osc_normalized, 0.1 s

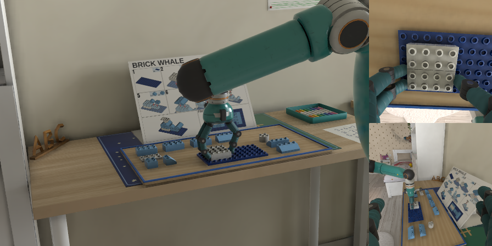R 397 -116 1121, 33 94 -12, 94 -32 6, 126, tips 0 -75 146, 12 74 147, -12 74 147. L 414 346 778, 1 1 -100, -9 -100 -1, 61, tips 0 40 145, 12 -38 147, -12 -38 147. Base. Camera -735 942 1228, 89 -38 -27, -41 -91 -5

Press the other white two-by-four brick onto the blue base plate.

[0.000, 0.000, 0.000, 0.000, 0.000, 0.000, -1.00, 0.000, 0.000, 0.000, 0.000, 0.000, 0.000, 0.000, 0.000, 0.000, 0.009, 0.000, 0.043, 0.002, 0.000, 0.027, -0.05, 0.000, 0.013, -0.001, 0.000, -0.016, 0.000, 0.000, -0.016, 0.000, 0.000, 0.000, 0.000]
